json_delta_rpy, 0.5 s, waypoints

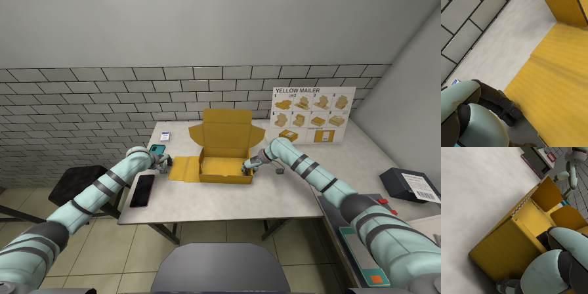R 460 -130 865, 1 0 -100, 4 100 0, 3, tips 13 29 104, 18 44 104, 7 44 104. L 489 257 865, -6 -3 -100, -98 19 5, 33, tips 13 -17 104, 17 -62 105, 3 -63 105. Base. Head 0 46. Camera 91 3 1465, 67 0 -75, 0 -100 0

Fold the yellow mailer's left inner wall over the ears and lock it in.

{"right": {"position": {"x": -0.8, "y": -1.2, "z": -12.5}, "rotation": {"roll": -0.1, "pitch": 0.3, "yaw": 0.2}, "grip": 0.00, "thumb": {"thumb_x": 4.5, "thumb_y": 34.2, "thumb_z": -18.3}, "index": {"index_x": -2.6, "index_y": -20.2, "index_z": -11.3}, "middle": {"middle_x": -3.3, "middle_y": -11.6, "middle_z": -5.6}}, "left": {"position": {"x": -2.4, "y": -4.0, "z": 1.2}, "rotation": {"roll": -22.6, "pitch": -5.4, "yaw": 9.2}, "grip": 0.42, "thumb": {"thumb_x": -0.2, "thumb_y": -0.4, "thumb_z": 0.0}, "index": {"index_x": 1.2, "index_y": -0.8, "index_z": -0.5}, "middle": {"middle_x": 0.0, "middle_y": -0.1, "middle_z": 0.0}}, "base": {"forward": 0.0, "left": -0.1, "turn_left": 0.0}}
